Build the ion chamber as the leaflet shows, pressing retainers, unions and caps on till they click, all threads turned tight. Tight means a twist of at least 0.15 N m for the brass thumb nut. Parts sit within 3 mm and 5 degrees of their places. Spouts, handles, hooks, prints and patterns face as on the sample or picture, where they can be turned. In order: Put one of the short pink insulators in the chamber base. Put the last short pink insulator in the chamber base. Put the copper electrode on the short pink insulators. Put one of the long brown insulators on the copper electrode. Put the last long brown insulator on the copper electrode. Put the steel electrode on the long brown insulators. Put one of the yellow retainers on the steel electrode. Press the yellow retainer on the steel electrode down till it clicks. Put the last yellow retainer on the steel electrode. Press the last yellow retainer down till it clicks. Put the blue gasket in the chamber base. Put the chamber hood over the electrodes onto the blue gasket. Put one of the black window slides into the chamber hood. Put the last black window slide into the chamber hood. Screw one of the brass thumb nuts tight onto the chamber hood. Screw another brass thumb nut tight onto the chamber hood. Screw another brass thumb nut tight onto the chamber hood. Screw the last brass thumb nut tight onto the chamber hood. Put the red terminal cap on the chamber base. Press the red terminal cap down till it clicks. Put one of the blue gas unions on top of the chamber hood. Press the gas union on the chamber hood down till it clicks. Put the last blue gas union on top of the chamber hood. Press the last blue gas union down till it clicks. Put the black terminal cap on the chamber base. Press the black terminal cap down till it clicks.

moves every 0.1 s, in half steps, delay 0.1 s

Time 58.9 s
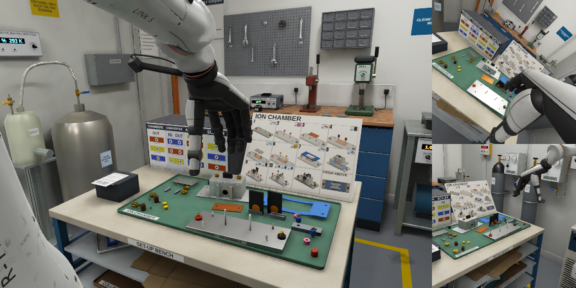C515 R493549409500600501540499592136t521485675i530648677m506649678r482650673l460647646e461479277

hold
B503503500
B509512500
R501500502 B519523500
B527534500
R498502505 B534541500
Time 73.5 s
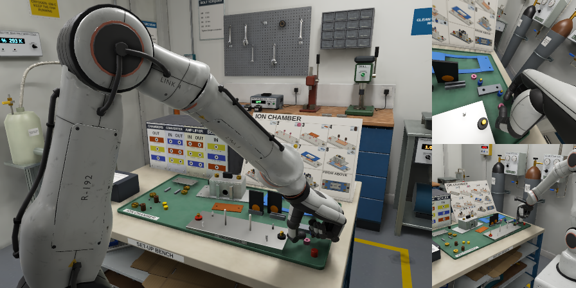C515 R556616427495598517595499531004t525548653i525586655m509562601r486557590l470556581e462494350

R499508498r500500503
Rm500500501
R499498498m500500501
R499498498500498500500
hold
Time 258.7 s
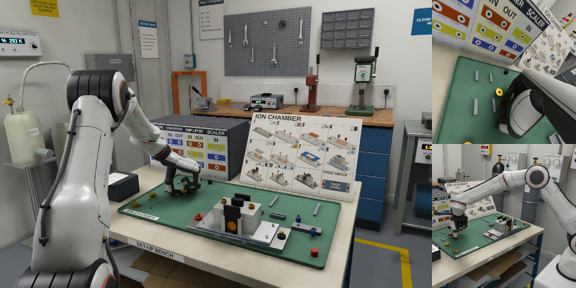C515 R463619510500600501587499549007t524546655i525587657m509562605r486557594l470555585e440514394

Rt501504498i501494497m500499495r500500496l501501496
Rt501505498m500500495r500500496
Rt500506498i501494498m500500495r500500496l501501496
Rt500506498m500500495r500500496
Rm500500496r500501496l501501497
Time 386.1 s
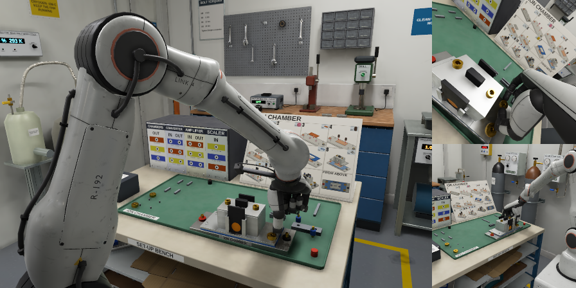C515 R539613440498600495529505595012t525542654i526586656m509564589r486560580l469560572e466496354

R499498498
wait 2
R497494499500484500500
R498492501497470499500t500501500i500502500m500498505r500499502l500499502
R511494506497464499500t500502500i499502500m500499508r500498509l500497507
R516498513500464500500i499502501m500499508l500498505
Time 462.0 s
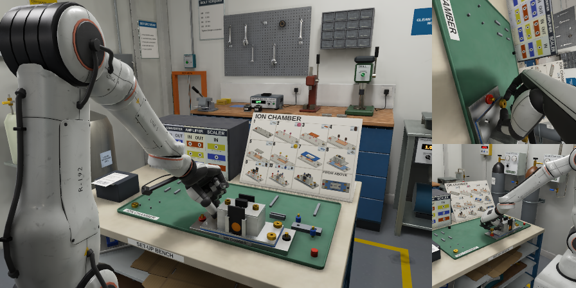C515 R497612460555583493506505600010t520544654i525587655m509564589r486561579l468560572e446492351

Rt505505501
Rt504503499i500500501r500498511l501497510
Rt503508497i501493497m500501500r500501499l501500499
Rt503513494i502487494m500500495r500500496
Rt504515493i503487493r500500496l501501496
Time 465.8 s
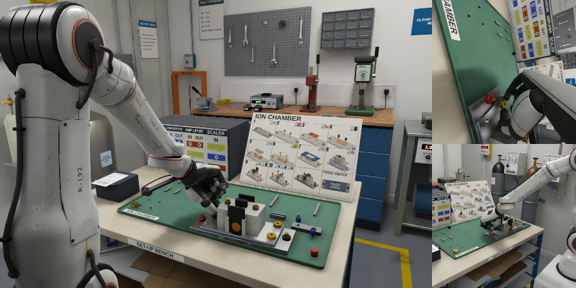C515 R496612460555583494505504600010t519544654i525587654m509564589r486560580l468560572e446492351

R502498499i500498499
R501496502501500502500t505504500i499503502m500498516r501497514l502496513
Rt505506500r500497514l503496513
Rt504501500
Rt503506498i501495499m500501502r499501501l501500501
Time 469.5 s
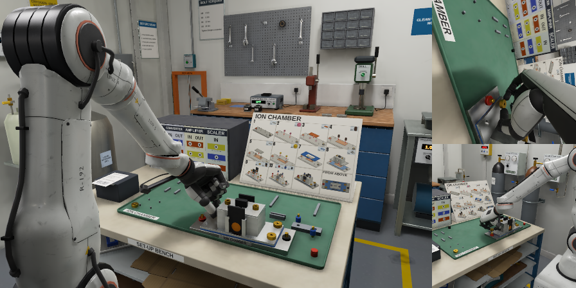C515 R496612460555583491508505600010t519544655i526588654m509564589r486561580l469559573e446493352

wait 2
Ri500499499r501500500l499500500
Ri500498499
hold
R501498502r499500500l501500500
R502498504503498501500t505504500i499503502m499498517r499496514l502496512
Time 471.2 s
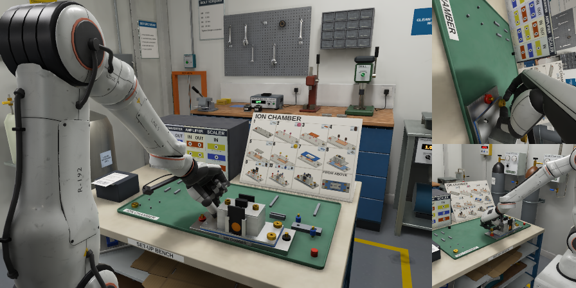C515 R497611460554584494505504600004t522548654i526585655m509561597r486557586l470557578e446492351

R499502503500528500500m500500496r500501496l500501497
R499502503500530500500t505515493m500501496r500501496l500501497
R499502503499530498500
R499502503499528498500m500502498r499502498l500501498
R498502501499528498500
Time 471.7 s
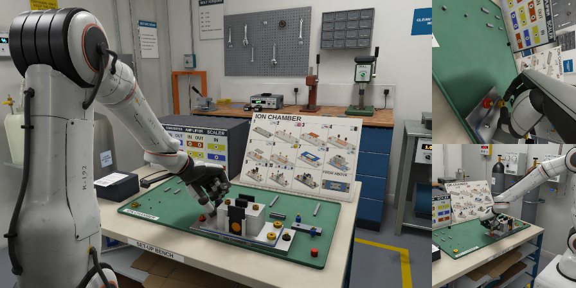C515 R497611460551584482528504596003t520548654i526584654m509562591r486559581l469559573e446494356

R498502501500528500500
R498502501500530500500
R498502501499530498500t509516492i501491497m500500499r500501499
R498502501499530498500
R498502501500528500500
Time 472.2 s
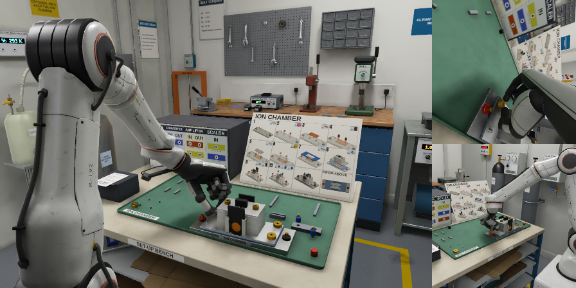C515 R497611459544584469552504586004t518548655i526583653m509564590r486560580l469559572e446496364

R496502502500518500500
hold
hold
R497500499t508512494i501495498
R499498498499498498500t503504498i500498499
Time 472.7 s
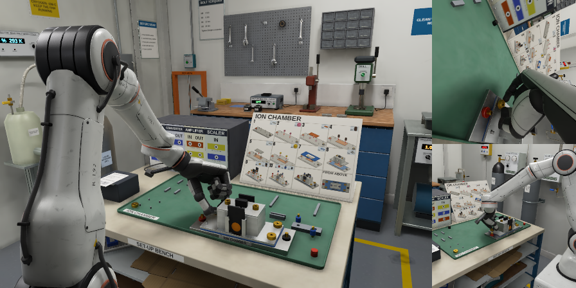C515 R497611459540584464562504578003t518549655i526582653m509564589r486561579l469559572e446497368

R497500497499478498500t500499500i500501500
R492502497500458500500t499498500
R491502495500448500500t500497500i500502500
R496502495500446500500t500497500i500502500
R498500494502446499500t501497500i500502499
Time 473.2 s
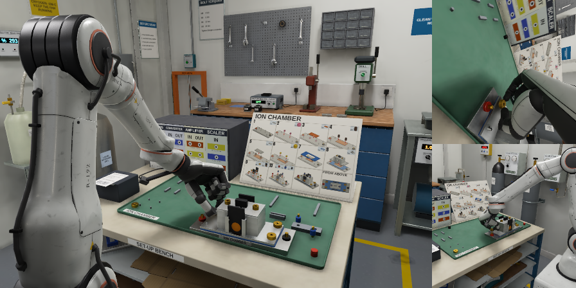C515 R496611460550583477535505594007t518546655i526586654m509564589r486561579l469559572e446495360

R500500494502448499500t500497500
R500500496501466502500t500498500
R501498497501486502500t500499500
Rt500501500
R499498498i500499500
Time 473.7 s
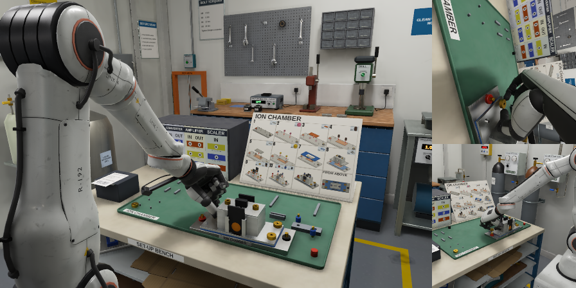C515 R497612460556583493505505600011t518543655i526588653m509564589r486561579l469559572e446492351

Rr501500500l499500500
Ri500498500
hold
R501502497501500502500r499500500l501500500
R501506497
R501506497501498502500
R499506498
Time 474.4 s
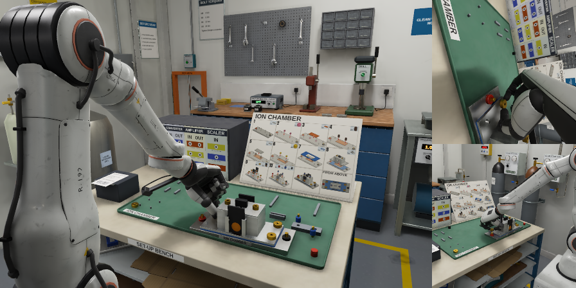C515 R496612460555583494505504600009t518544655i525587654m509564589r486561579l468559572e446492351

hold
R501498497
hold
hold
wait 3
R499502498500502500500
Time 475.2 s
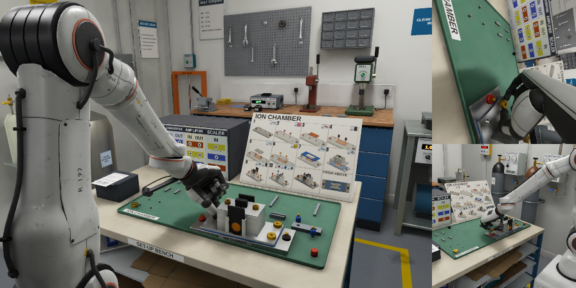C515 R496612460554584494504504600009t518544655i525587654m509564589r486561579l468559572e446492351

R498504501t506504500i499503503m499498517r500496515l502496513
R498504501500502500500t506502500i499504503
Rt506507497i500499501m500500511r500498510l501498509
Rt504513494i501493498m500501498r500501498l500501498
Rt503517493i502488496m500500495r500500496l501501496
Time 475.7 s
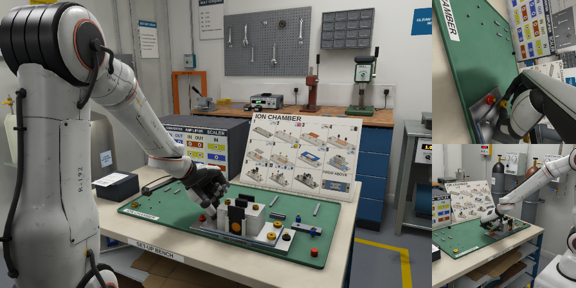C515 R496612460554584494506504600008t522545655i525587654m509562604r486557593l470555584e446493351

R500504500497504499500m500500495r500500496l501501496
R500504500497508499500t503517493m500500496r500500496l501501497
R498504501497510499500m500500496r500501496l501501497
R500504500500510500500t503517493m500500496r500501496l500501497
R500504500500510500500i502489496m500500496r500501496l500501497
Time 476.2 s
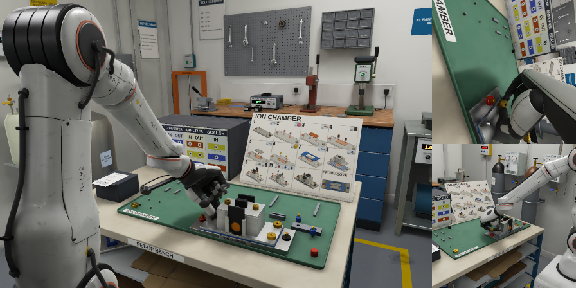C515 R496613460554584491511504599006t522546655i526585654m509562596r486558586l470557578e446493353

R500504500497510499500t503517493m500500496r499501496l500501497
R500504500497510499500m500501496r499501496l500501497
R500504500497510499500
R500504500498510501500m500502498r500502498l500501498
R502504499500510500500
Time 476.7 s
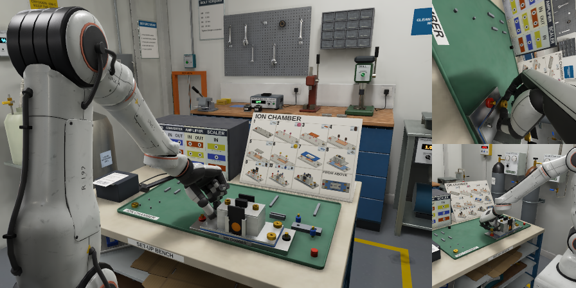C515 R496613460553584486520504598007t521546655i526585654m509563590r486559581l469559573e446493355

R502504499499510498500
R502504499497510499500
R502504499497510499500
R502504499498510501500
R502504499498510501500
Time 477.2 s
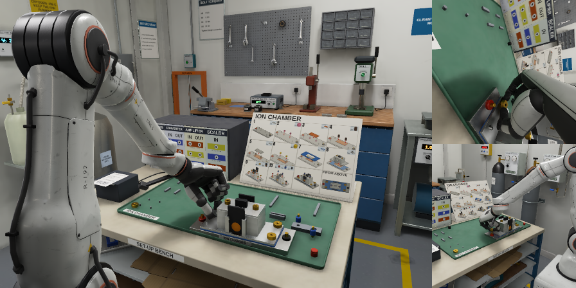C515 R496613460551584482528504596007t520546655i526584653m509564589r486560580l469560572e446494357

R502504499497510499500
R501504497497510499500
R503504497498510501500
R503504497500510500500
R503504497499510498500
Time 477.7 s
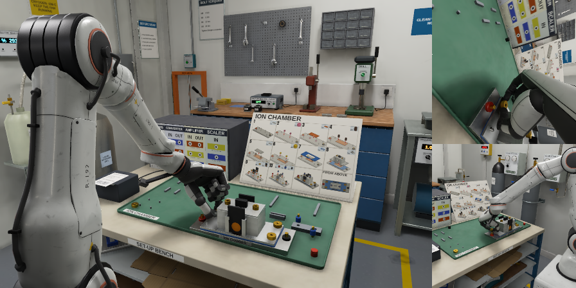C515 R496613460549584477536504593007t520546655i526584653m509564589r486560580l469560572e446494359

R503504497497510499500t503517492r499501499
R504504498498510501500
R503504497498510501500
R503504497498512501500
R504504498498520501500
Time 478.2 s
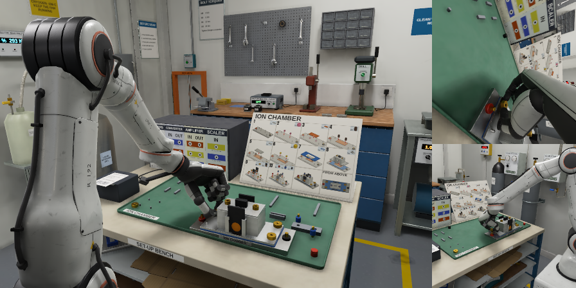C515 R496613460547584473544504590007t520546655i526585653m509564589r485561579l469560572e446495362

R504504498497524499500
R501498497500494500500
hold
hold
hold
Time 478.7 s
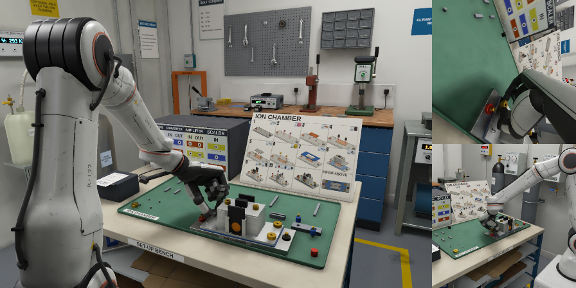C515 R496612460546584473546503589006t520547655i526585654m509564589r485561579l469560572e446495362

R502500499
Rt501510495i501493497
Rt500502499i500498499
Rt500499500i500501500
Rt500499500i500502500
Rt501499500i500503501
Rt500498499
Rt500497499i499505500
Rt500497499
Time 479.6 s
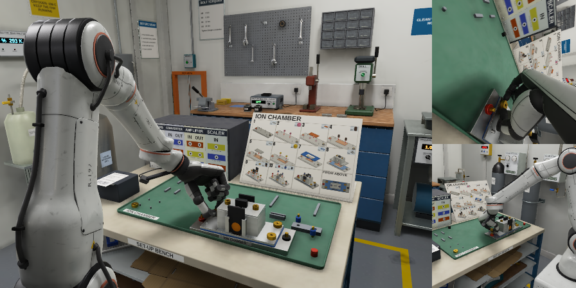C515 R496612460546584472546504589011t520543655i526586654m509564589r485561579l469560572e446495363

Rt500498500i499505500
Ri500503501r501500500l499500500
R501498497500496500500t501499500i500501501m500499502r501499502l500499502
R501498497503482501500t502500500i500499501m500499508r501496504l499499502
R502496495505468502500t503500500i500499501m500497511r500498508l500498505
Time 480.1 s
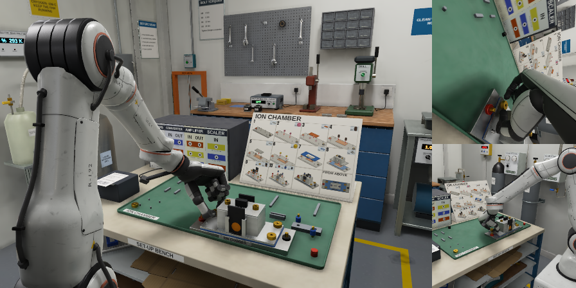C515 R496613460547584473545504589017t520540654i525592654m509564590r486560580l468559572e446495362

R502496495507462501500t503501500i500500501m500498510r499499506l502497508
R502496495508462503500m500500507r499499504l502499505
R500498496506464504500i499501501m500501505r500500503
R500498496506468504500r500500503l500500502
R500498496503476503500r500500503
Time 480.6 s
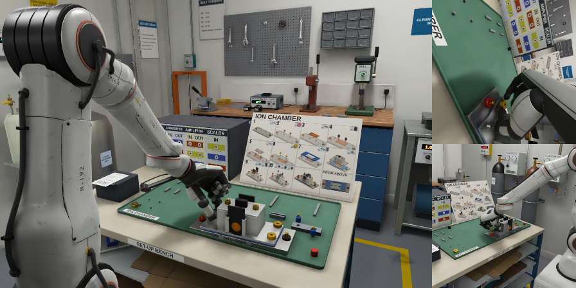C515 R496612461551586492514500599015t524541654i525592656m509562604r486557588l469557580e446493352

R501498497501486502500r500500503l500500502
R499500498501494502500r500500503l501500502
hold
Rr500500502
R502498499r500500501l500499501
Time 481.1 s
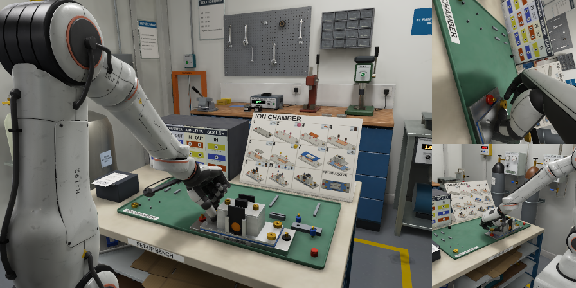C515 R496612461550586500502499600015t524541654i524593656m509562605r486557593l470556583e446492349

hold
hold
hold
R501500497502500499500
R499502498
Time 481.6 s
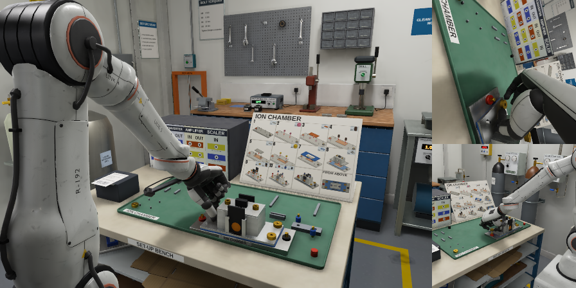C515 R496612461550586500502499600015t524541654i524593656m509562605r486557594l469555584e446492349

R499498498
hold
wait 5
Rt500501500i500498500l501500500
R502498499t501505499i501494498m500500497r500500497l501500498
Rt502510497i502490496m500500495r500500496l501501496
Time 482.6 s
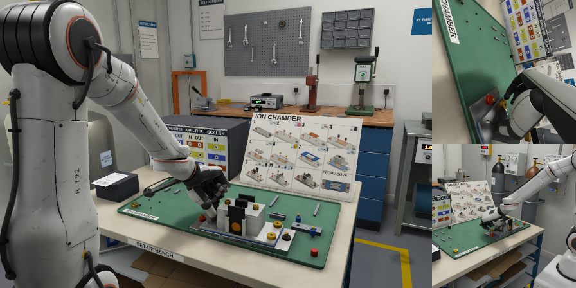C515 R496612461551586501502498600014t524541654i524592657m509562605r486557594l470555584e446492349

Rt502515494i503485493r500500496
Rt502514495i502489495m500500495r500500496l501501496
R500498500502502499500t501514495i501489496m500500496r500500496l501501497
R501498502502514499500m500500496r500501496l501501497
R501498502500524500500i502489495m500500496r500501496l500501497
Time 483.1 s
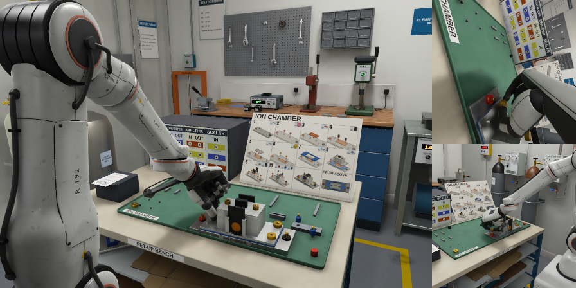C515 R496612460551586501503497600005t524547654i525586654m509562597r486557587l470557578e446492348

R503500501500530500500t502514494m500500496r500501496l500500497
R503500501500530500500i502489495m500500496r499501496l500501497
R503498501500530500500m500501496r499501496l500501497
R504498500498532501500
R504498500498532501500m500502498r500502498l500501498
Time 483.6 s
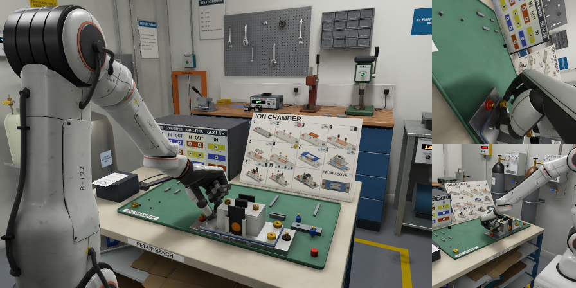C515 R496612460549587488530497595006t523546654i526585654m509562590r486558581l469559573e446493353

R504500498500530500500
R504500498500530500500
R504498498500530500500
R503498497500520500500
hold
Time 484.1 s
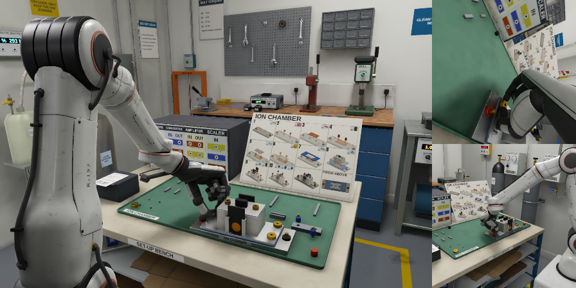C515 R496612460543587475553497584007t522546654i526584653m509564589r486560580l469560572e446495361

Rt505515493i501491497r499501499
hold
Rt504512495i501493498
Rt501504498i501497499r501500500
R500498500t499499500i500500499
Rt499498500i500501500
Rt500498500i500502500
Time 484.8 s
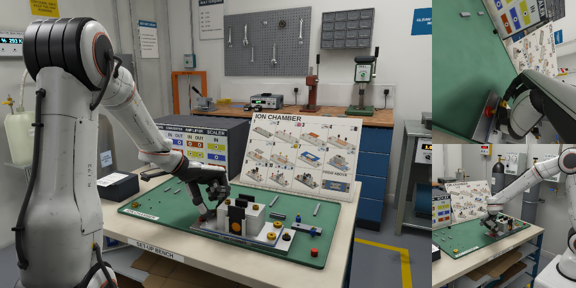C515 R496612460543587475555497584009t523545655i526585654m509564589r487560579l469560572e445495362

Rt500498500i500503500
Rt500498500
hold
R499496498t501498500i499502501m500499506r499498505l500498505
R497486499t501498500i499504502m500499508l500498504
R490476502500498500500m500500508r499498510l501497508
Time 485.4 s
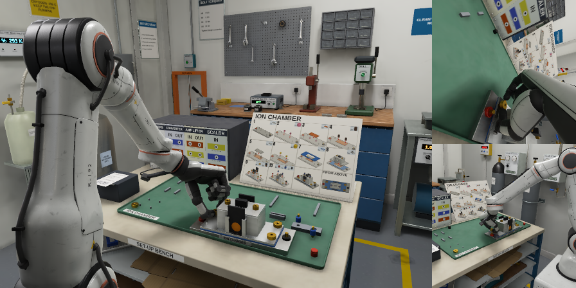C515 R496612460543587475555498584013t523542655i526589654m509564590r486560581l469559573e445495362

R470472510502494504500t501499500m500500508r500499507l500500505
R445476518502488506500i500501501m500499507r500500505l500500504
R425482527503484507500m500499506r500500503l500500502
R413490531504482509500r500500503l501500502
R410496533505482511500l501500502
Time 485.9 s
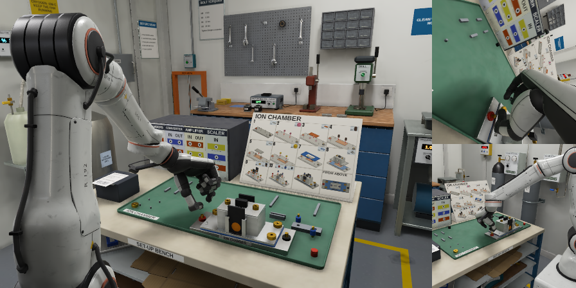C515 R484607464542588479548498588016t524540655i525592656m509562604r486558591l469557581e443494359

R408500534505480511500r500500502l501500502
R406502535505480511500
R408502534503482512500m500500501l500499501
R410502533503480512500
R409504536504480514500l501499501
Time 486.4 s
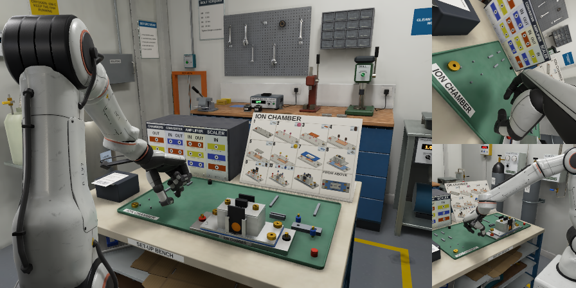C515 R459607474537592489532498595016t524540655i525593656m509562605r486558594l469556584e440495360

R408504534504480514500
R412504532503482512500
R423504528501484513500
R440504523502486510500
R459504517501490508500
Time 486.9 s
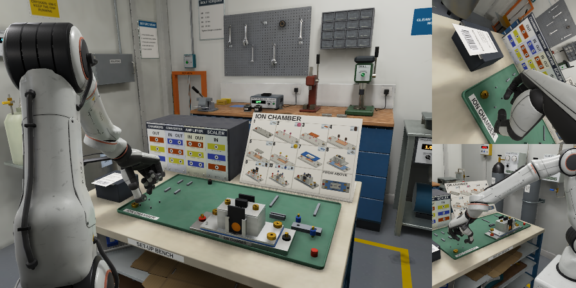C515 R434608484530595496515500599016t524540655i525593656m509562606r486557594l470556585e436496365

R473506509
R487504505502498504500
R494502502
hold
R501498497
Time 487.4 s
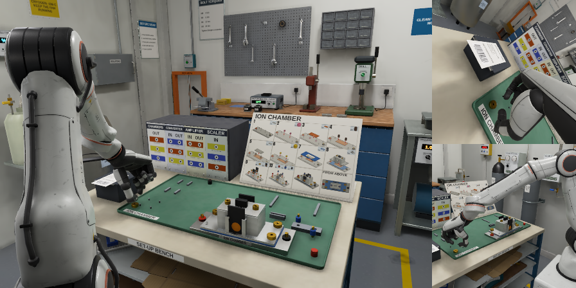C515 R427610487526596498510499600016t524540655i525593656m509562606r486557594l470556585e434497367

hold
hold
R497506497500494500500
R490514496501488502500
R485524495501488502500
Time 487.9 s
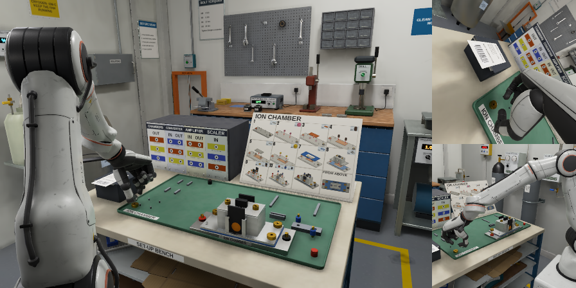C515 R427610487526596499508499600016t524540655i525593656m509562606r486557594l470556585e434497367

R487530495501490502500
R492530497500492500500
R499522498
R501512497
R503506497
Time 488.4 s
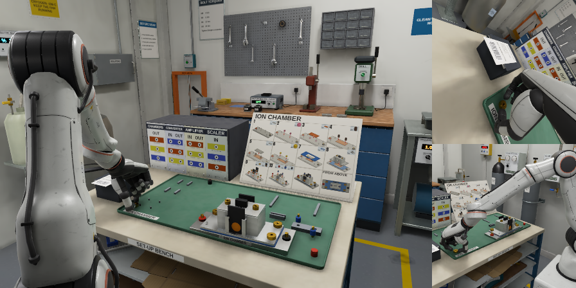C515 R424618487526597501500499600016t524540655i525593656m509562606r486557594l470556585e434498370

hold
R501500497i499501500
Rt501503500i500498500
Rt500505500i500495500
hold
Rt500503500i501495500
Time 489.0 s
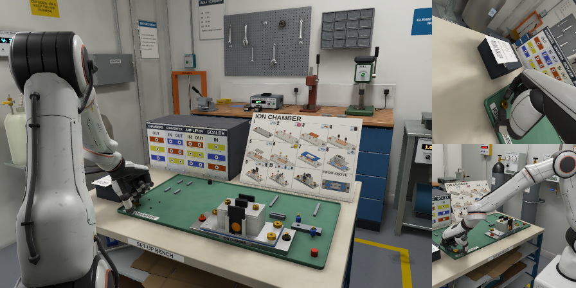C515 R424618487526597501500499600013t525542655i525591656m509562606r486557594l470556585e434499370

Rt500502500i500495500
Rt500502500i500495500
Rt500498500i500499500
Rt500501498i500498498m500500498r500500498l500500498
Rt501504497i501495497m500499495r500500496l500500496
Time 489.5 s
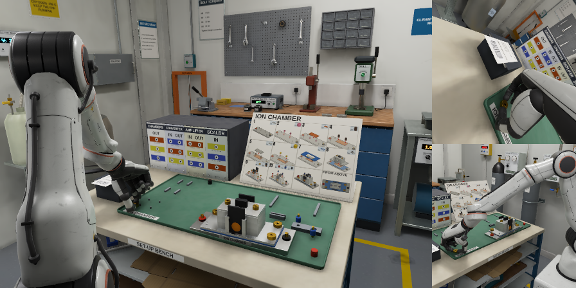C515 R424618487526597501500499600009t524545655i525587657m509562606r486557594l470556585e434499370

Rt501506498r500500496l501500496
Ri501495499m500500495r500500496l501501496
Rt500502500i500498500m500500495r500500496l501501496
Rr500500496
Rm500500496r500501496l500501497
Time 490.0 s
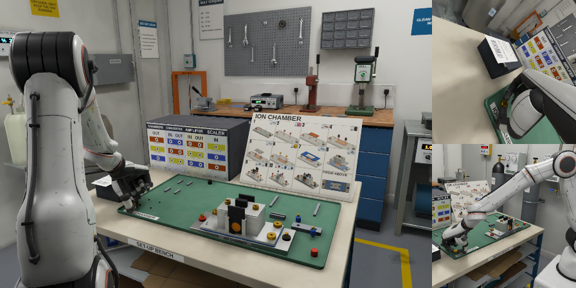C515 R424619487526597501500499600007t525546654i525586656m509562598r486557588l470557579e434499370

Rm500501497
R501496497
R505486496501504502500r499502498
R508476494501510502500
R517472489500522500500
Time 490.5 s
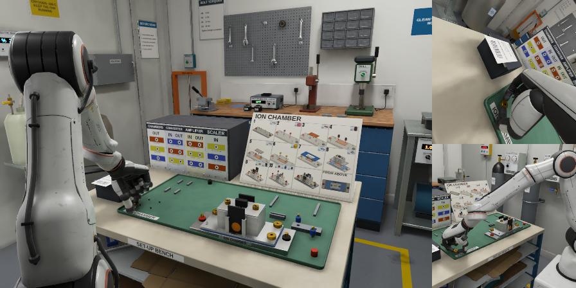C515 R424618487525597501501499600008t525545654i525586656m509562594r486558584l470558576e434498369

R525474483499534498500
R534478477500544500500t500503499i501496499
R539480475500552500500t500504499m500501499l500501499
R543484474499556498500t500505499i501495498m500501497r500501498l500501498
R543488474499556498500m500501497r500501497l500501498
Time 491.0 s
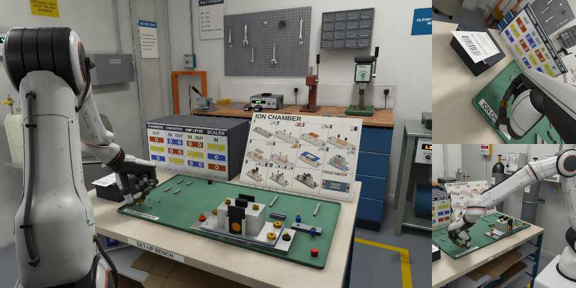C515 R431612482523597493534499594008t525545654i525586657m509563594r486559583l469558575e434497367

R541490474497556499500t500506498i501494497m500501497r500501497l500501498
R541490472497556499500i501493497
R542492472497556499500
R544494471497558499500t500507498m500500499r500501499
R543494474497556497500
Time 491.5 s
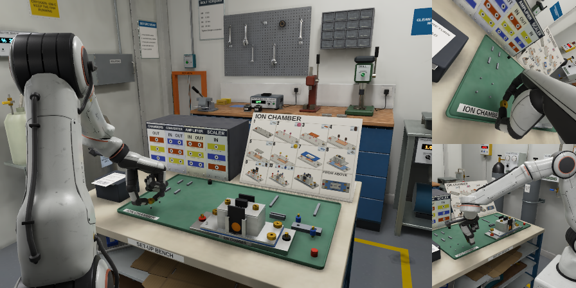C515 R442609474515597482577500564008t524546654i525585656m509564590r486560580l469559573e433499371

R541496474497556497500
R541496474497556499500
R542496472497556499500
R544494471497556499500
R542494472497556499500
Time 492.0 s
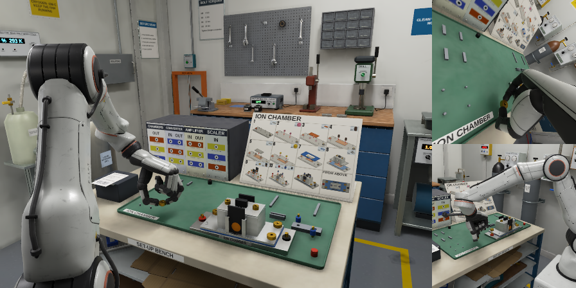C515 R452608467503597476599501517007t524546655i525585656m509564589r486561580l469560573e435503379

R542496472497556499500
R541496472498556501500
R542496472498558501500
R544494471498556501500
R544494471497556499500
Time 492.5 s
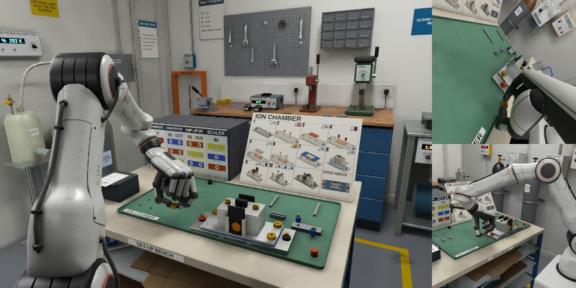C515 R462607460490597478594501465007t524546655i525585656m509564589r486561580l469560573e440506385

R542496472497554499500
R542496472498556501500
R542496472498556501500
R541496472498556501500
R541498472498556501500
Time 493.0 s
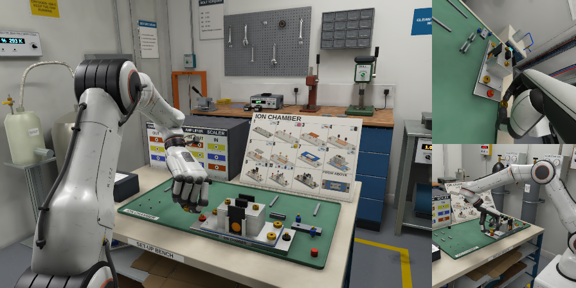C515 R473606453480597485563501423007t524546655i525585656m509564589r486561580l469560573e449509389

R541500472500554500500
R542502472500554500500
R535502475499546503500
R527504480498536501500
R518506486500526500500
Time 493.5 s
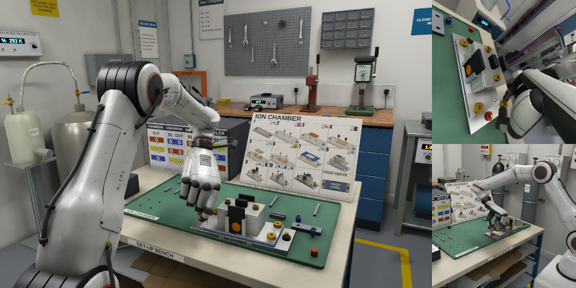C515 R483607447474597497518501402007t524546655i525585656m509564589r486561580l469560573e459510388

R511508491500516500500
R508506492500508500500
R503504497t501505498i501494497l501500499
R501500497500500500500t501503499i501496498
Rt501502499i501497499m500499502r500499501l501499501
